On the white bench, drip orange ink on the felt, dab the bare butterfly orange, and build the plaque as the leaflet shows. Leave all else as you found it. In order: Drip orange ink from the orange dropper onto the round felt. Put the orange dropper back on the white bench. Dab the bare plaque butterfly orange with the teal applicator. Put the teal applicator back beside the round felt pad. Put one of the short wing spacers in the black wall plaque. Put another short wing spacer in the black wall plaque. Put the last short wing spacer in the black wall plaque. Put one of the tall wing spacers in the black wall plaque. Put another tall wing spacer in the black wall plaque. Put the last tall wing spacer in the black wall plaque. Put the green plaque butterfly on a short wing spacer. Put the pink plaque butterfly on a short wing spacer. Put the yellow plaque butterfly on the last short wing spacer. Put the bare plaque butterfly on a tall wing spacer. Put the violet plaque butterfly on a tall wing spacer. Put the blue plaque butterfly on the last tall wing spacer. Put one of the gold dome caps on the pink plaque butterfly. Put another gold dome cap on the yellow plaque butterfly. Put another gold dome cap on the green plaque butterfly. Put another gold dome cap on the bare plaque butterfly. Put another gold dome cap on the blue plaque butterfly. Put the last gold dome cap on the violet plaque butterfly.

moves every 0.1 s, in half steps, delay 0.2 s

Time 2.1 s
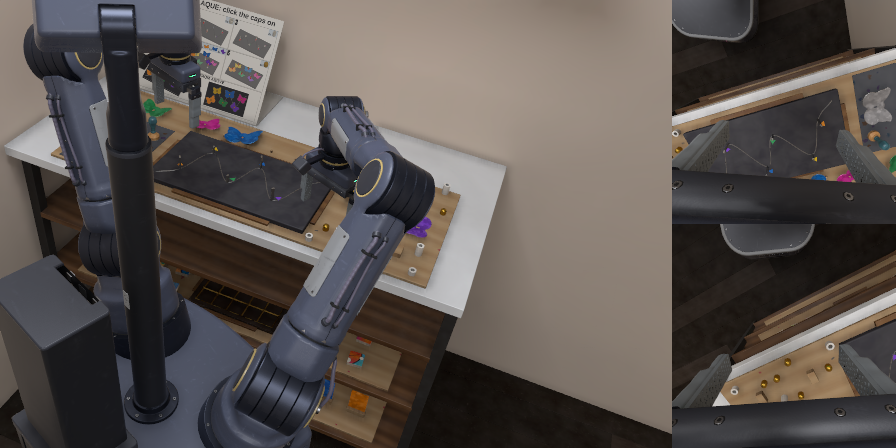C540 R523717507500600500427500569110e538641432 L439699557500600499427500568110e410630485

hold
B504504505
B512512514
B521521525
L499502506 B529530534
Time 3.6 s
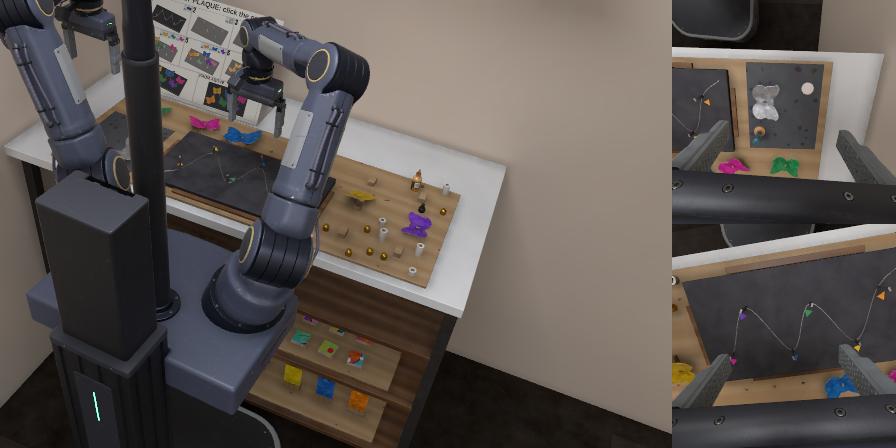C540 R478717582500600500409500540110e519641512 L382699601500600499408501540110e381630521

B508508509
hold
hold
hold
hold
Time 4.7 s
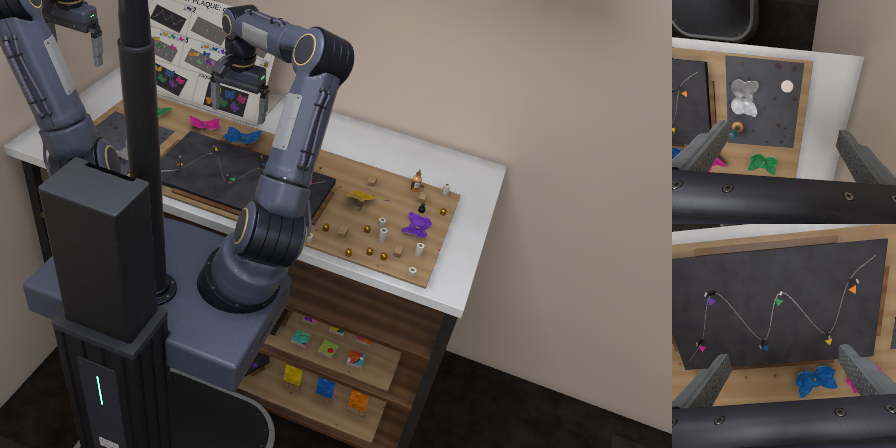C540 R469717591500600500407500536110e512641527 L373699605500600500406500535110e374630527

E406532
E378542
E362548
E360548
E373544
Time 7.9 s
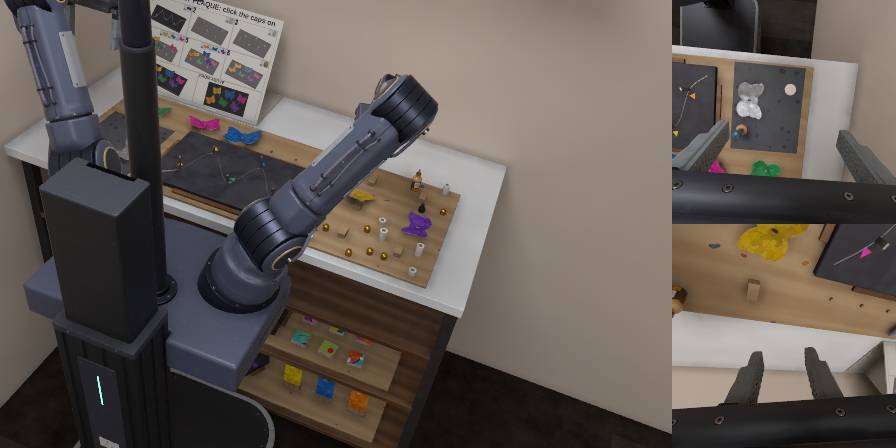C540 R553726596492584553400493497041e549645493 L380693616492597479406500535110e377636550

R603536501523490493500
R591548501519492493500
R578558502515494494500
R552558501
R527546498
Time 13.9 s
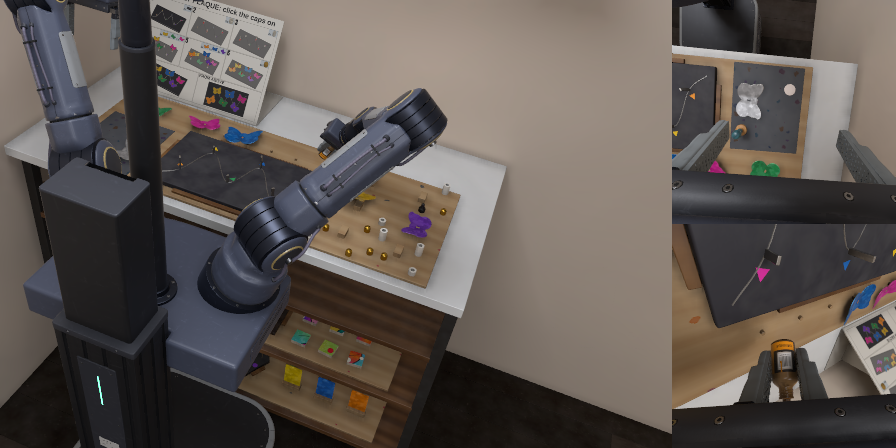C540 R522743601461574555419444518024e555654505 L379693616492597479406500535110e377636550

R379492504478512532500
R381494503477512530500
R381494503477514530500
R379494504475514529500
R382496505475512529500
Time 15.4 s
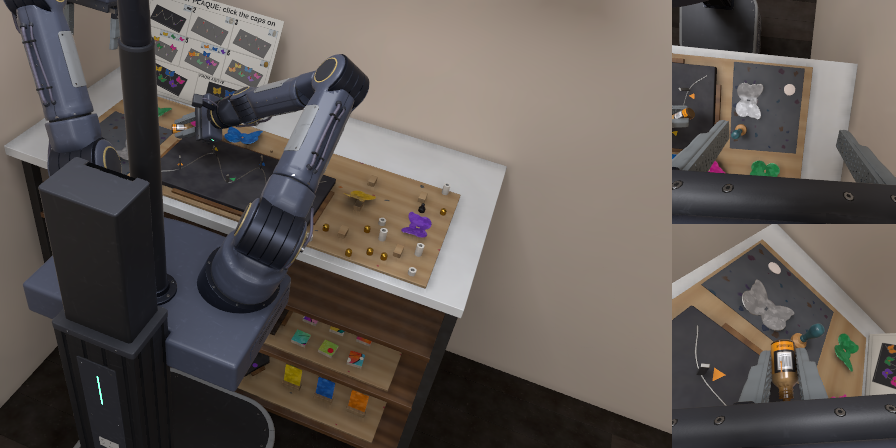C540 R427741605423557528488444582024e522664545 L379693616492597479406500535110e377636550

R386500504469508525500
R386502504471506524500
R382504505469506525500
R384508504468506523500
R386510504468506523500
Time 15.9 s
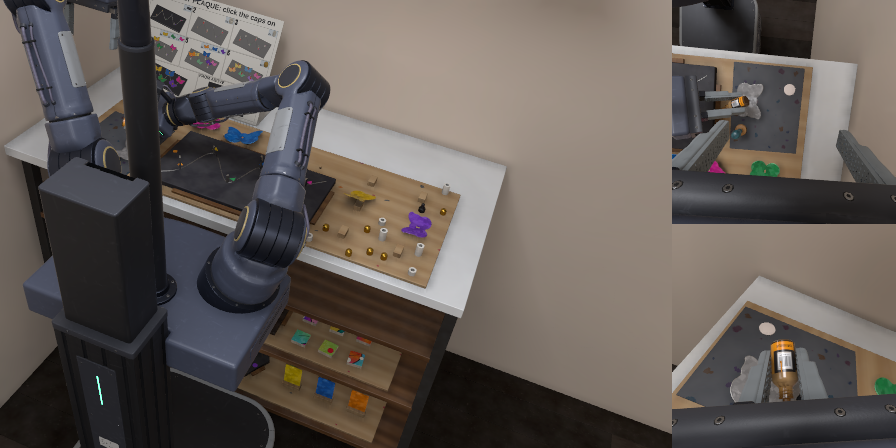C540 R396742606413546519505469595024e503676556 L379693616492597479406500535110e377636550

R386514506471506520500
R393520507474504516500
R420524505487502510500
R449526502
R479516502501502502500
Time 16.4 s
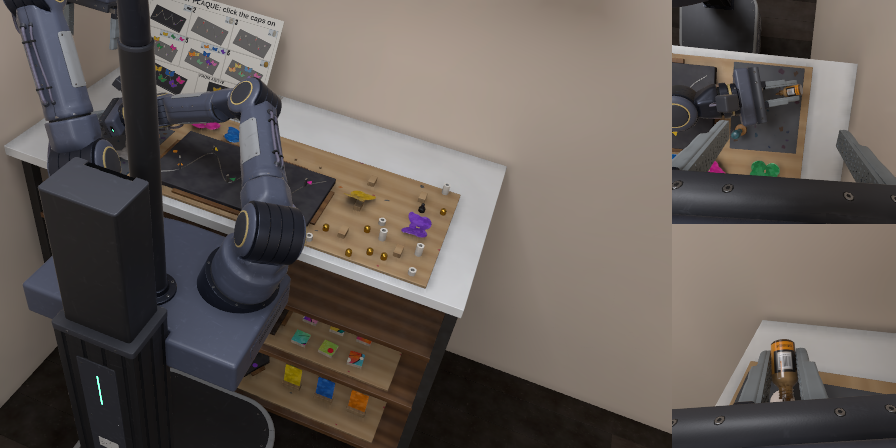C540 R365746607407534512512498599024e478691559 L379693616492597479406500535110e377636550

hold
hold
hold
hold
hold
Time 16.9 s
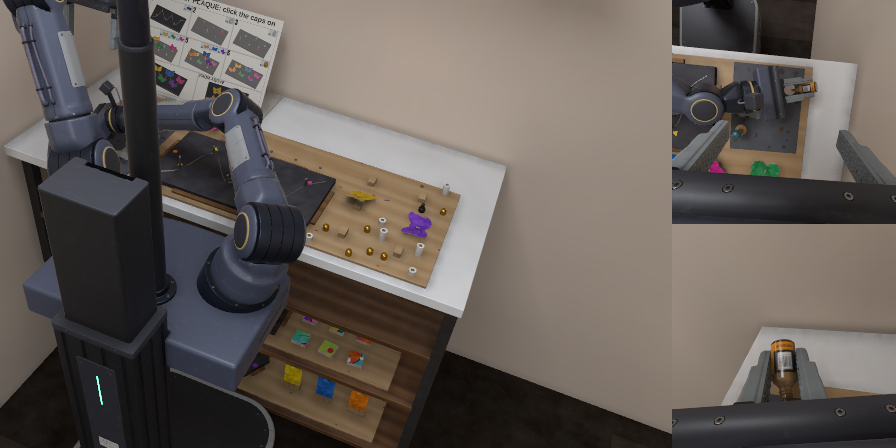C540 R359750608406532512513500599024e471697559 L379693616492597479406500535110e377636550

R503498497
hold
R503498497
hold
hold
hold
R501498497500500500495
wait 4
R501498497502500499504
hold
hold
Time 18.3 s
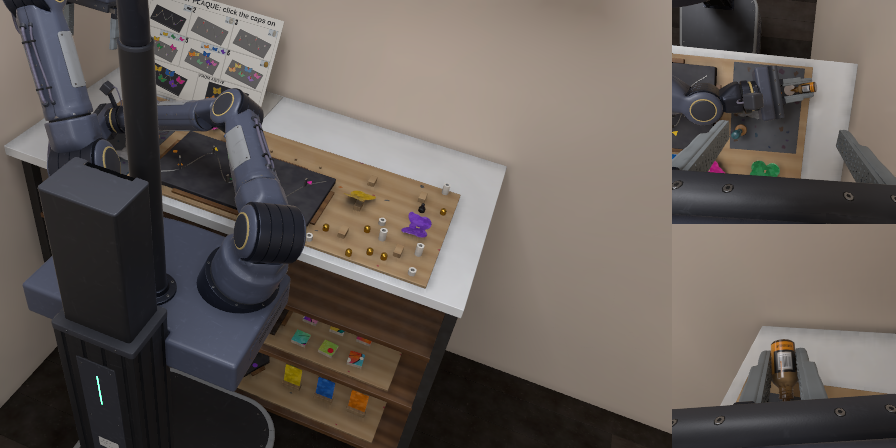C540 R359750608406533512513500599023e471697559 L379693616492597479406500535110e377636550

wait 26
R501498497500500500507
hold
hold
R503494497
R505480496
R512464498
R541462495506498498500
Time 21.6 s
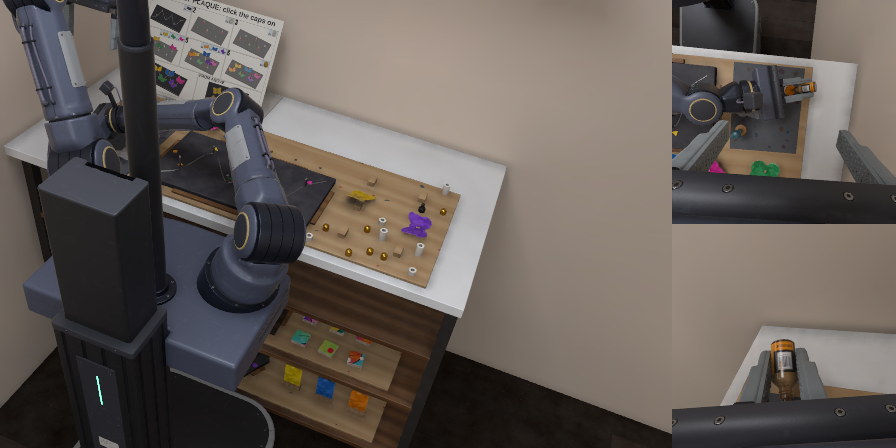C540 R359749608406533512513500599023e471696559 L379693616492597479406500535110e377636550

R576470492514498492500
R601480491523498487500
R614486490529496480500
R616492489532494477500
R620494490534492476500
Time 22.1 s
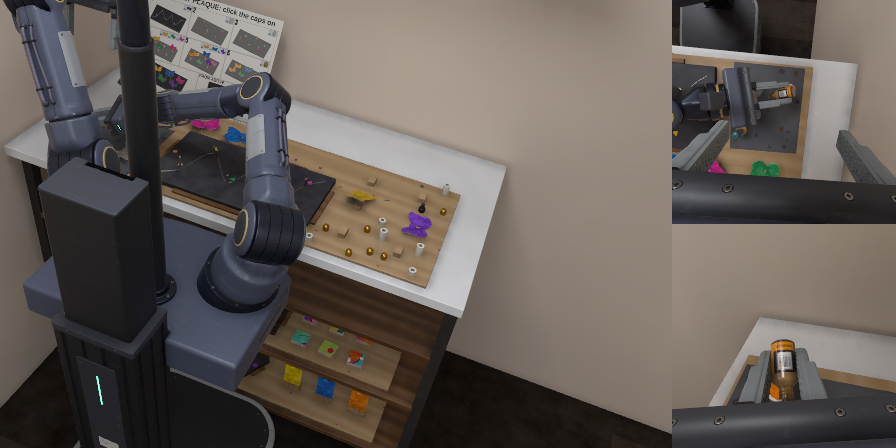C540 R376742607409537516512487598023e486686559 L379693616492597479406500535110e377636550

R620498490534492476500
R619498492532492477500
R619500492531492475500
R621500492531490475500
R621500492530490473500
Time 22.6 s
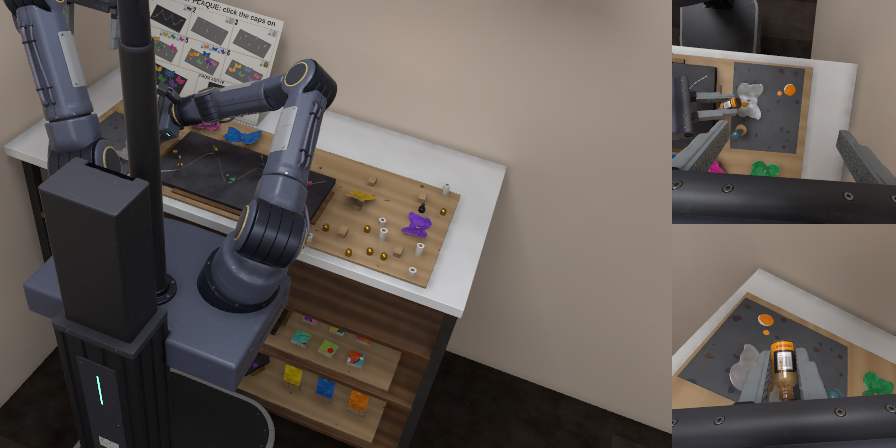C540 R406741605416549523500457590023e509672554 L379693616492597479406500535110e377636550

R619502490530490473500
R619502490530490473500
R619504492528490474500
R617502493528488474500
R621502492528488472500
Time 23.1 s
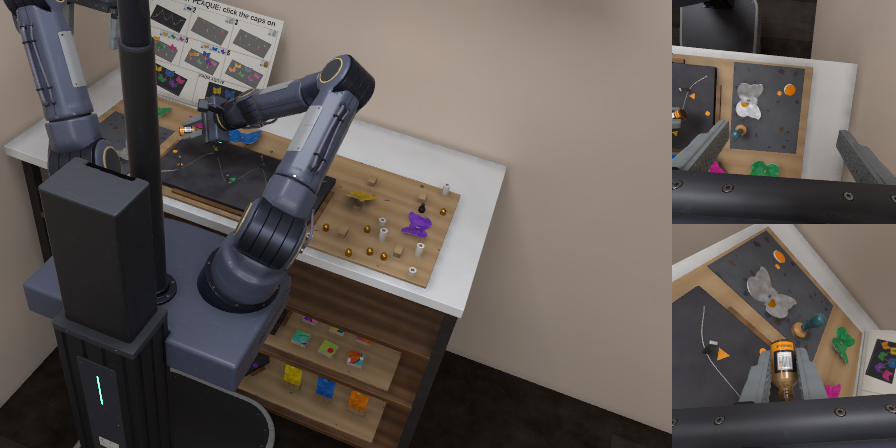C540 R438742604427560532480436574023e526662542 L379693616492597479406500535110e377636550

R621502492528488472500
R619504492526488473500
R617506491525488471500
R619504492525488471500
R619504490523486472500
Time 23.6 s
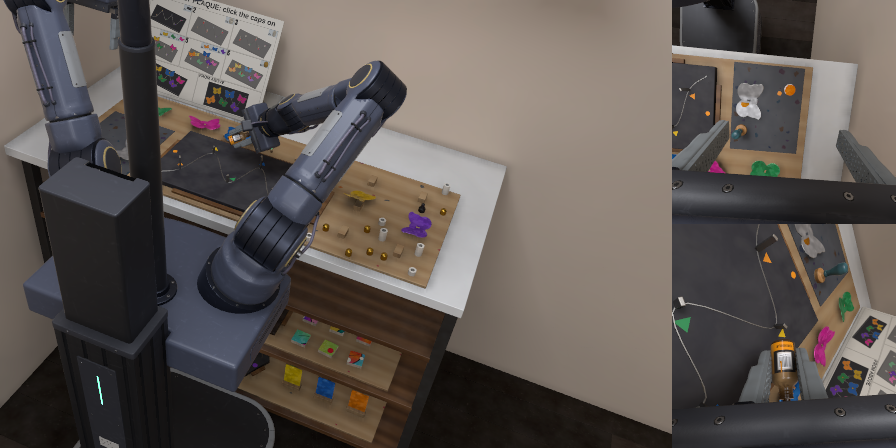C540 R470743603439567541456427553023e540656528 L379693616492597479406500535110e377636550

R619504492523486470500
R617504493523486470500
R617506493523486470500
R619506492522488468500
R619506492522488468500
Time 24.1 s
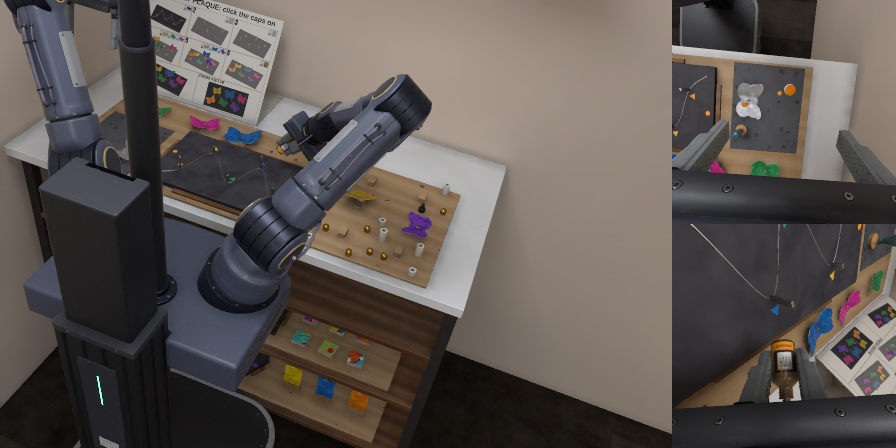C540 R501744601452572550432433531023e550654514 L379693616492597479406500535110e377636550

R619506492519486467500e535518457
R621508492519486467500e535524458
R619508492519486467500
R619508492517486467500
R617510493517486466500
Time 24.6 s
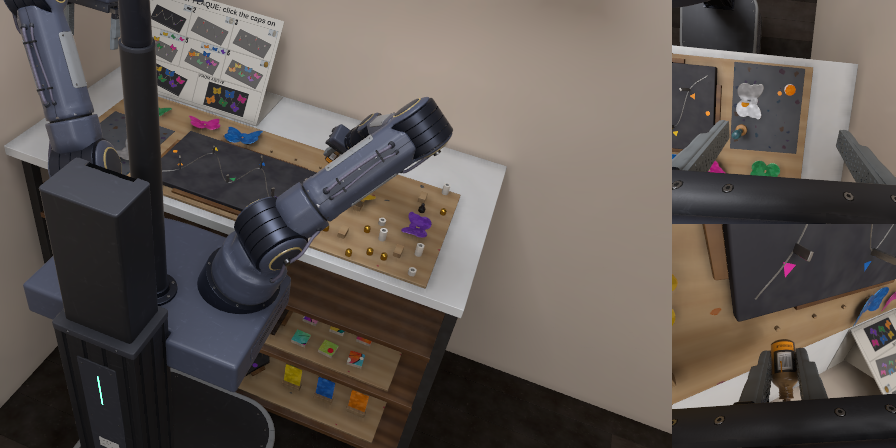C540 R533746600466574558413453510023e559658502 L380693616492597479406500535110e377636550

R621512492517486466500
R617512491517486466500
R617512491515488466500
R615516492513488467500
R610522491512490470500
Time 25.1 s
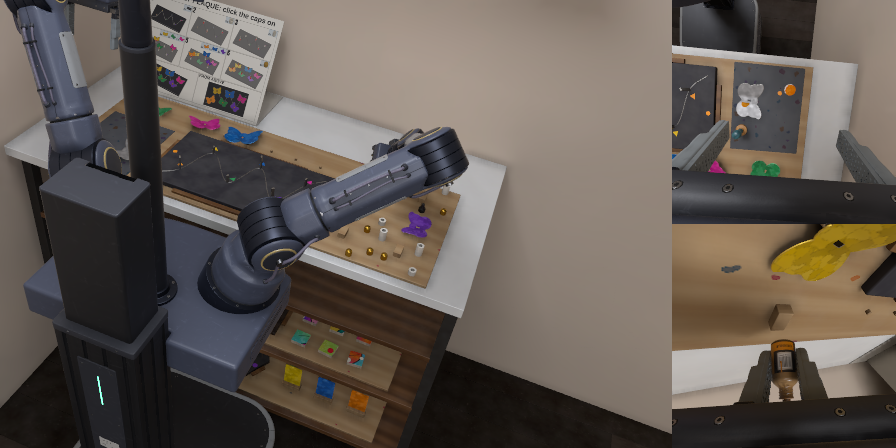C540 R564750599480572566402481492023e567666493 L380693616492597479406500535110e377636550

R588528494507494480500
R566532494
R533530496
R509524496500500500517
R497512499
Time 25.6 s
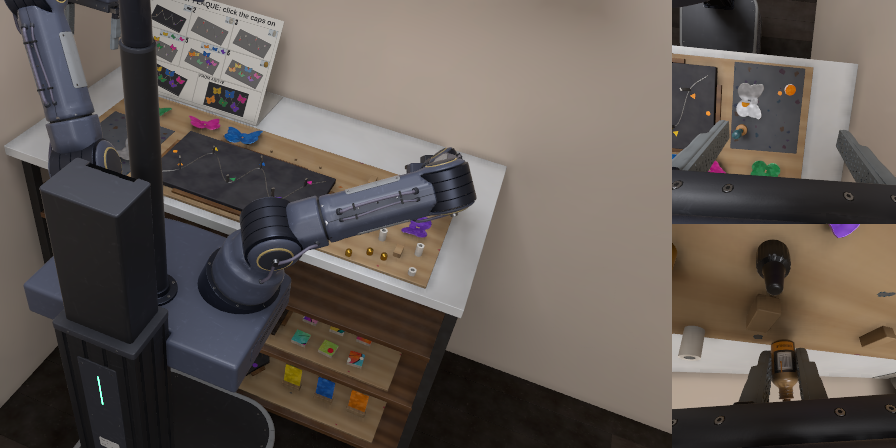C540 R587757597489571570401500485023e574679489 L380693616492597479406500535110e377636550

R497504499
hold
hold
hold
hold
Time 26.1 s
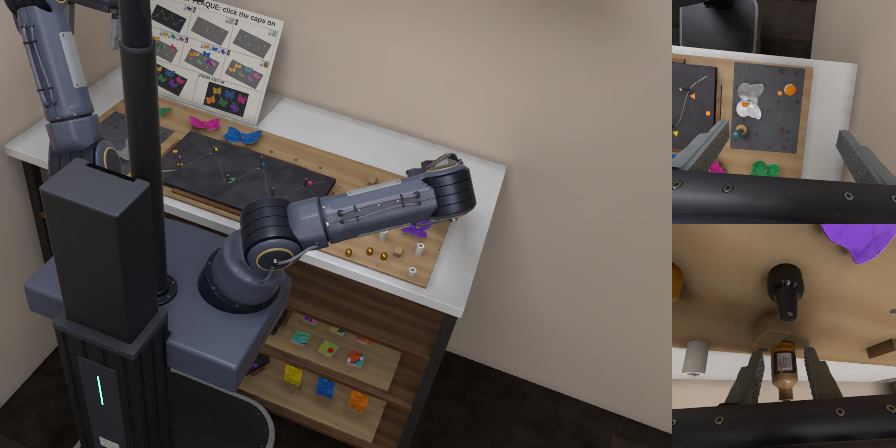C540 R588759597489571570401499485040e575682489 L380693616492597479406500535110e377636550

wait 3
R497498499
hold
hold
R497498499
hold
R497494499 L499502498
R499476498 L504524500
R498458494 L516548502502500499475
R494448472496500500500 L540568508507500497500
R491450443487500499497 L566576515515500494460
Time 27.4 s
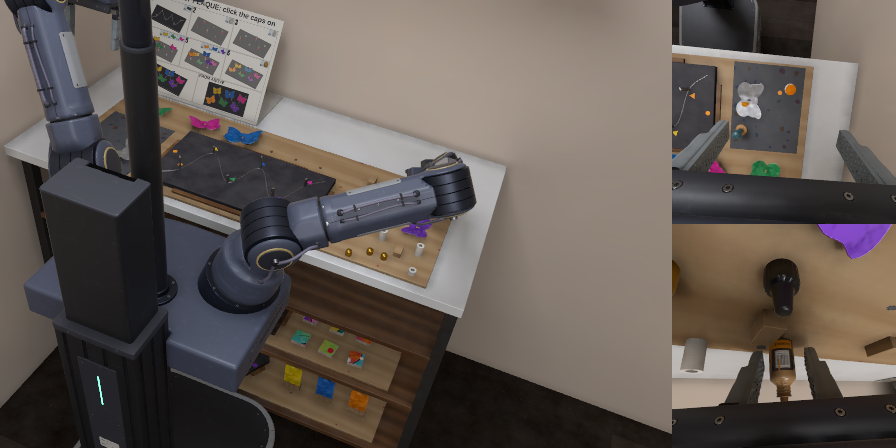C540 R587758597489571570401499485040e575680489 L380695616492597479406500535110e377636550

R488460414477500496500 L584578519519500493460
R485472396471500496500 L589578519519500493460
R483484391469500497500 L582580518517500493460
R484490386468500495497 L573588517517500493464
R482494382466500496500 L559598514512500493500
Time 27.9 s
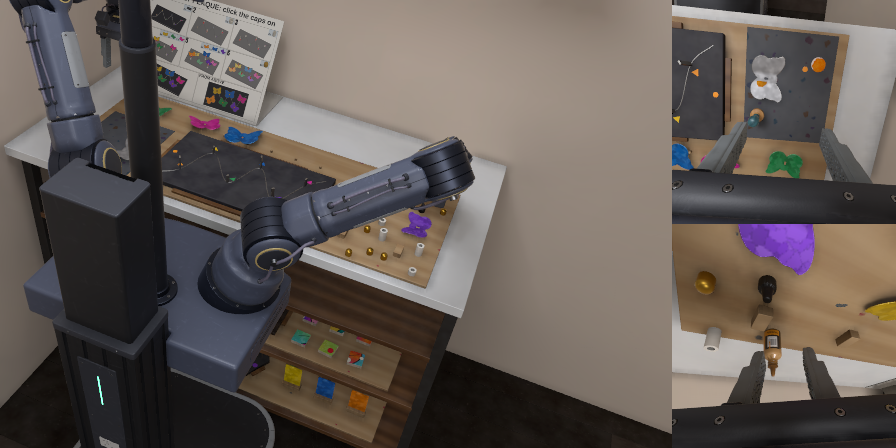C540 R585747582491580559401500485037e567663482 L397715620496599490406500535070e379637552

R483496384466498496500e456450474 L538598509509500495500
R483498380466498496500e454454475 L521588505
R483502384466500496497e454458481 L507560502
R482504382466500496500 L500532500
R483506380466500494500
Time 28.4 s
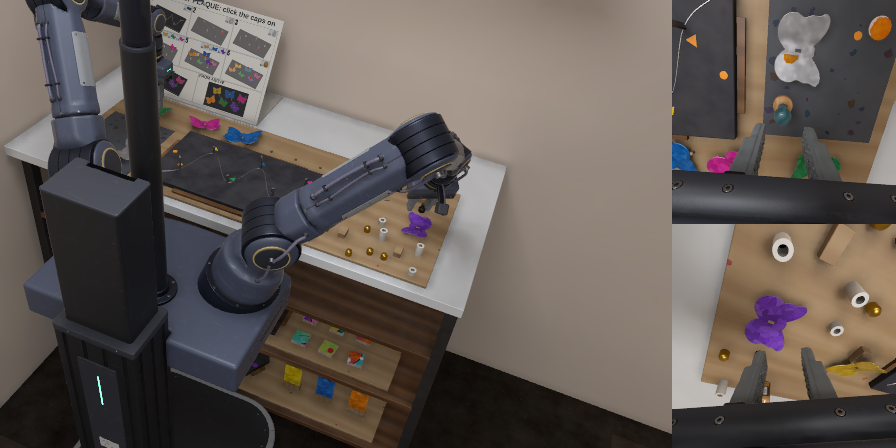C540 R582745552495594534401500485034e554647474 L411739623500600499406500535034e383641562

R484510382466500496500
R485514390468500495500
R488518419478498498500
R492520445487500499500
R495514472496500500500
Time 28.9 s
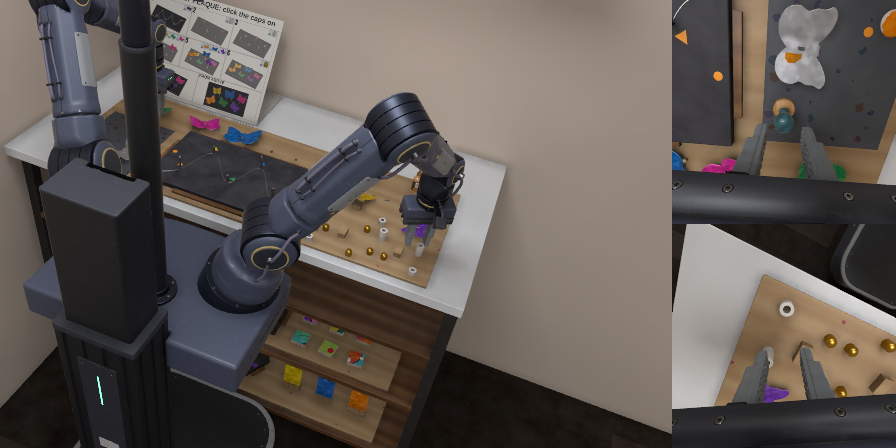C540 R578748522499600506401500485031e542639471 L411743623500600499406500535034e383643563

hold
hold
hold
hold
L499514496
L498530494
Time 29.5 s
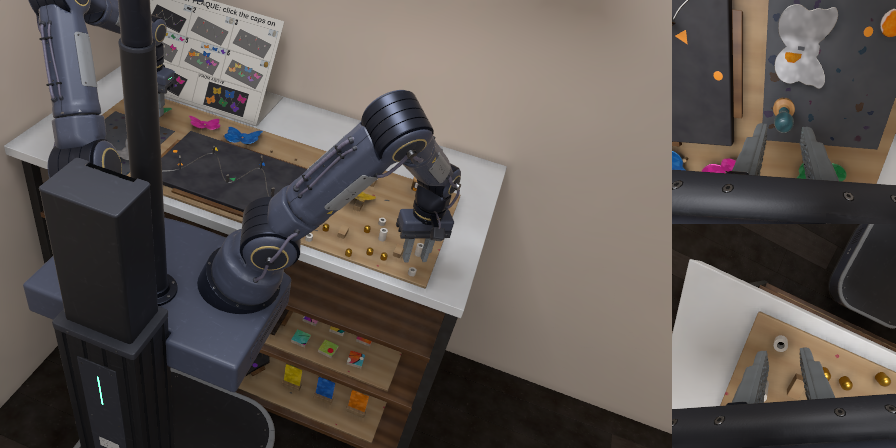C540 R577751515500600500401500485031e541638470 L411743624500600499406500535034e383643563

L498544494
L499546496
L499536496
L499522498
L497510499
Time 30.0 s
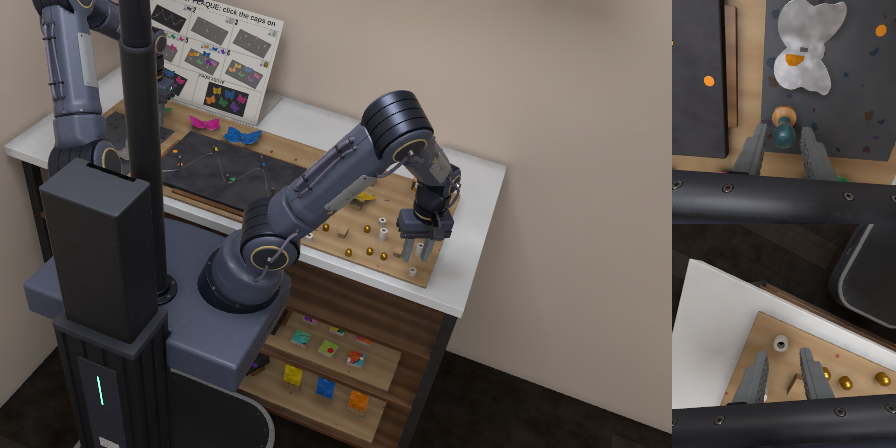C540 R577751515500600500401500485031e541638470 L411751623500600499406500535034e384645567

hold
L499500498
L499500498502500499466
hold
hold
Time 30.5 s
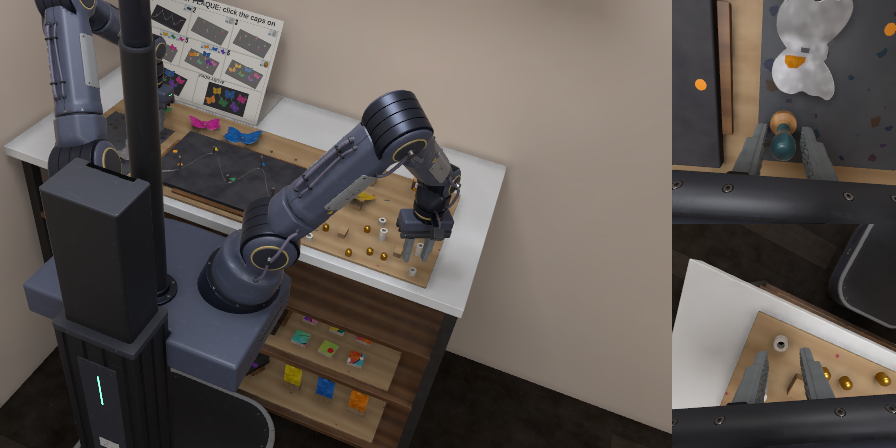C540 R577751515500600500401500485031e541638470 L411755623500600499406500535034e384646568

hold
hold
hold
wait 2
L494478496
L484460491
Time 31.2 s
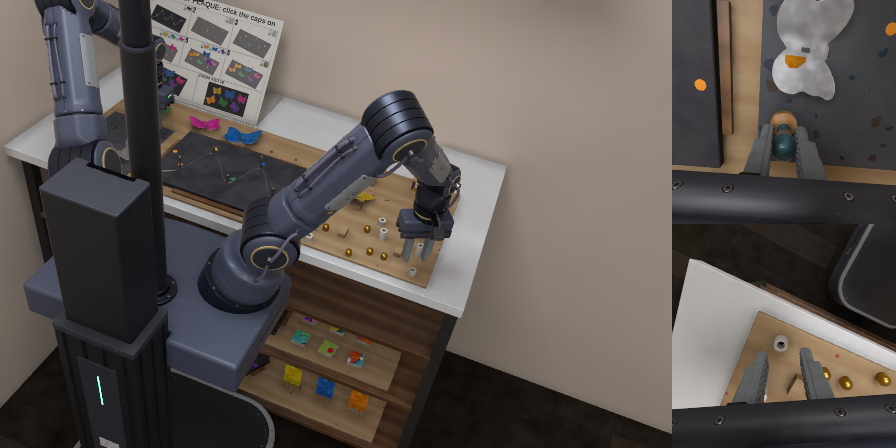C540 R577751515500600500401500485031e541638470 L411755623500600500406500535021e384646568

L453454479
L423464468
L401478459
L397494456
L395504455
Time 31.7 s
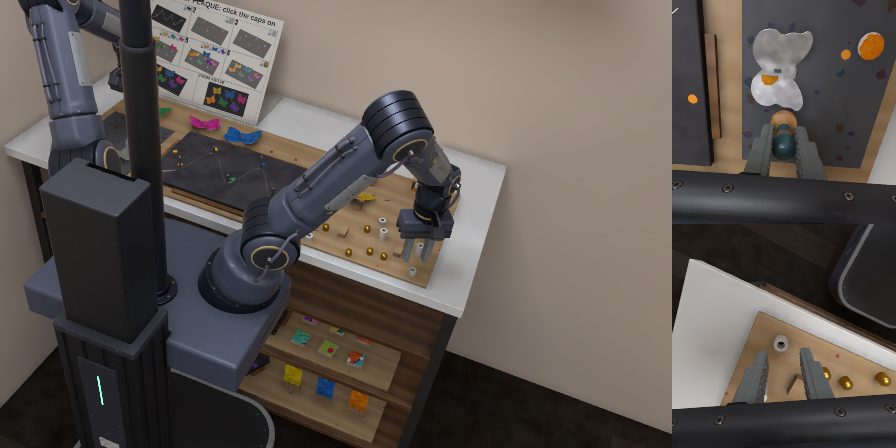C540 R577751515500600500401500485031e541638470 L399746618501600500406500535020e379641560

L397512456
L410520462
L428526470
L459528482
L484526491
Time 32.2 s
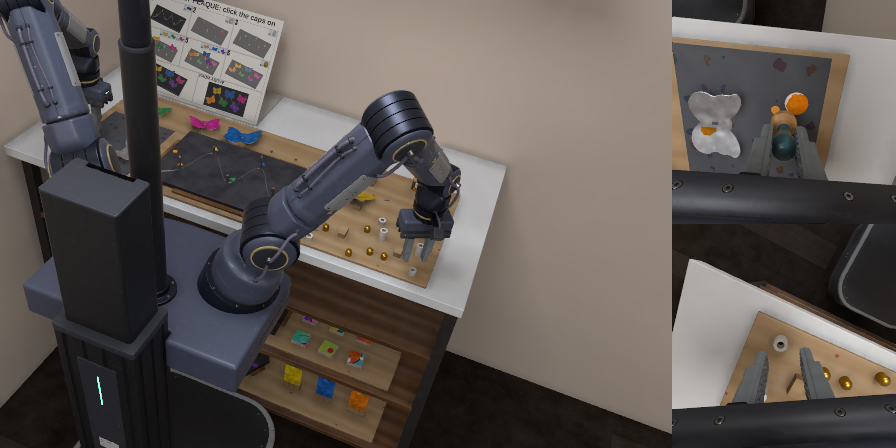C540 R577751515500600500401500485031e541638470 L374749607501600500406501535020e372638549

L497520497
L499512498501500502500
hold
L501500497
L501486497
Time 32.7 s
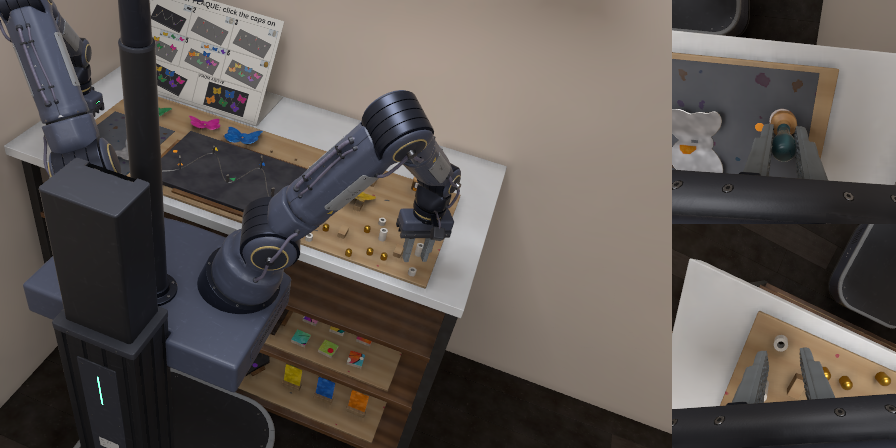C540 R577751515500600500401500485031e541638470 L371754606500600500406500535021e370639551

L507472495
L530470488
L555478481
L572490476
L576498475
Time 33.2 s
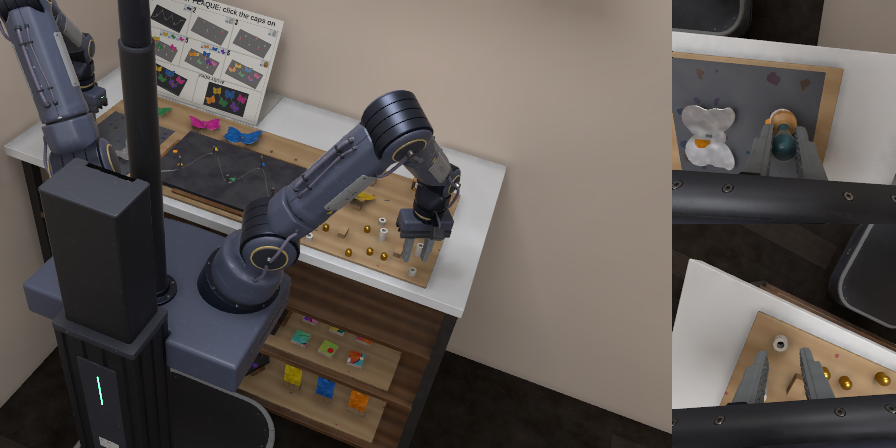C540 R577751515500600500401500485031e541638470 L375750604500600500406500535021e371637548

L562504478
L541508484
L520506490
L507502495499500498500
hold
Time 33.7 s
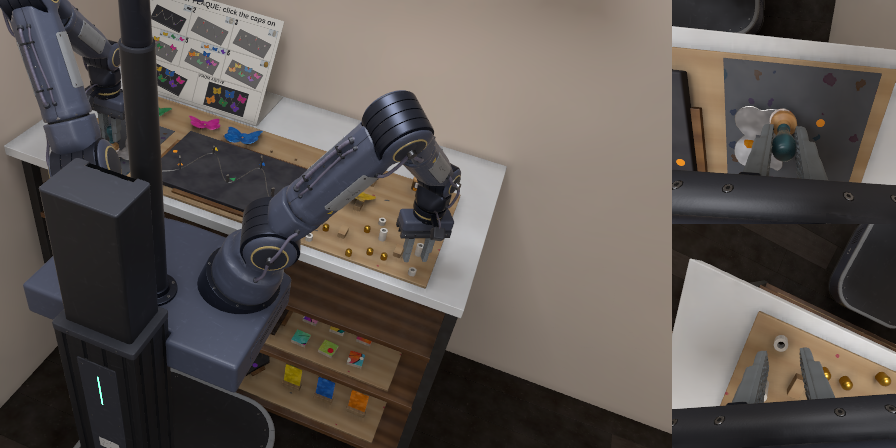C540 R577751515500600500401500485031e541638470 L390750600499600500406499535021e375635547

hold
L497514499
L497528499
L497522499
L497504499
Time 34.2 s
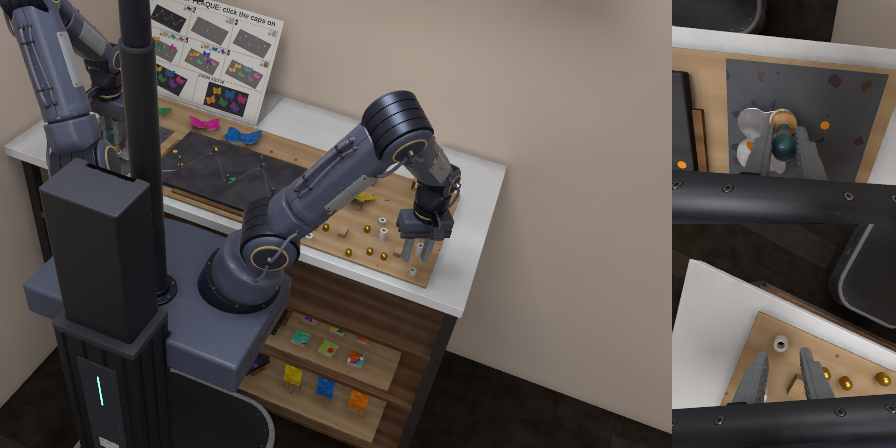C540 R577751515500600500401500485031e541638470 L391752599500600500406500535021e375636548

L499488498
L503474497
L520476490
L535492480
L528514485
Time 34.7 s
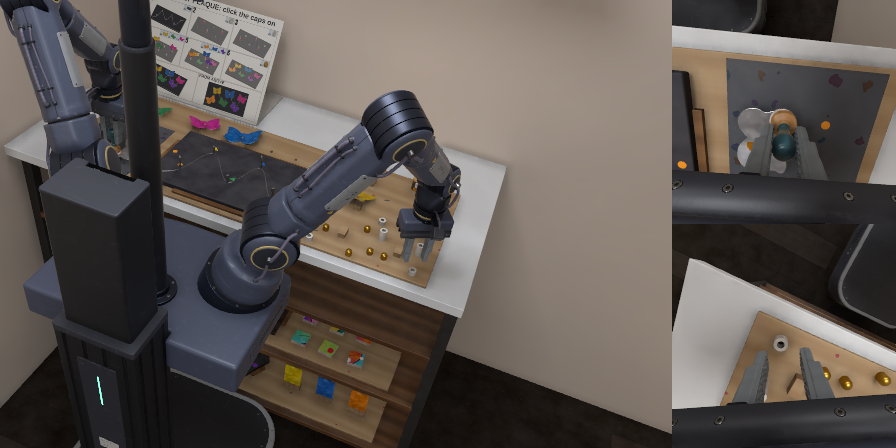C540 R577751515500600500401500485031e541638470 L391751599500600500406500535021e375636548

L510526494e497510520
L501522497
L497506499
L499488496
L501474497
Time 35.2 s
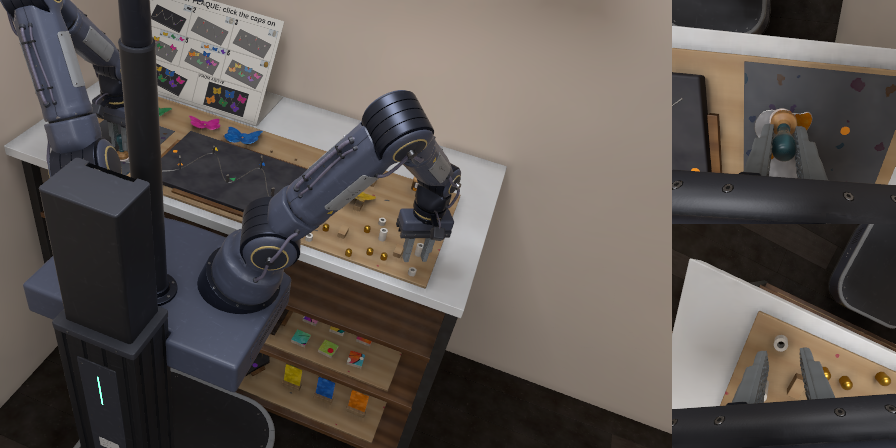C540 R577751515500600500401500485031e541638470 L396754597500600500406500535020e375636550

L519476493
L534492487
L525514488
L509526495
L499520498
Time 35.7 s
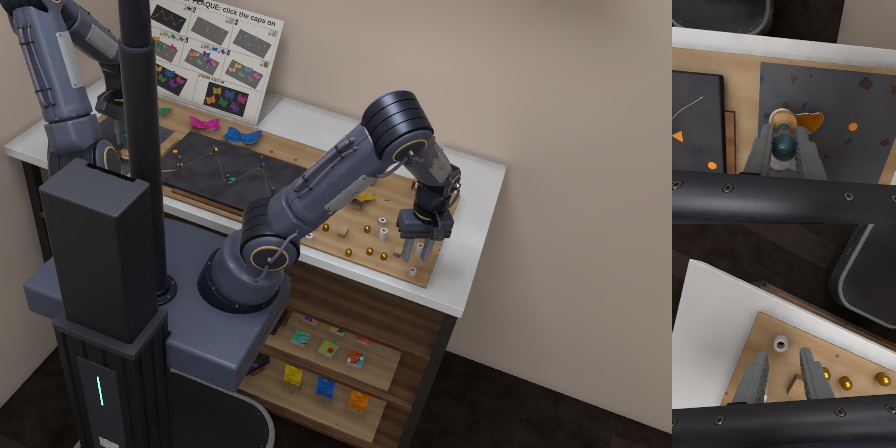C540 R577751515500600500401500485031e541638470 L401751596500600500406500535021e376635547

L497504499
L497488499
L498474501
L501476514
L504492526
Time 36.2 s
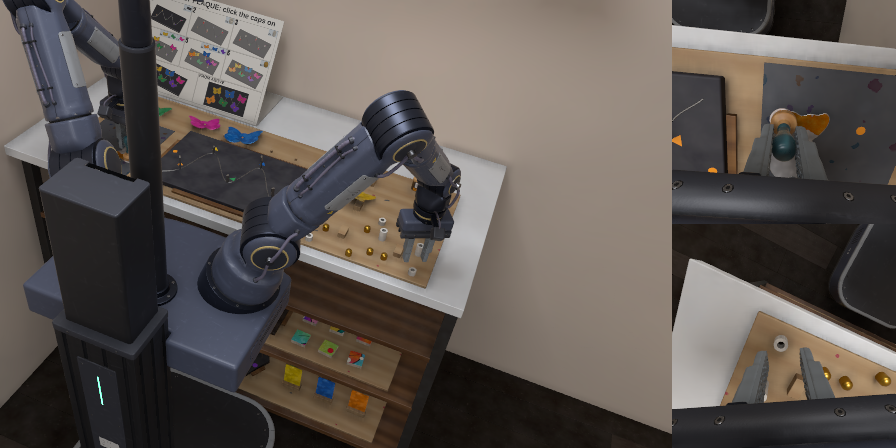C540 R577751515500600500401500485031e541638470 L401752596500600500406500535020e377636549

L504514522
L501526508
L500520500
L499506496
L499490496
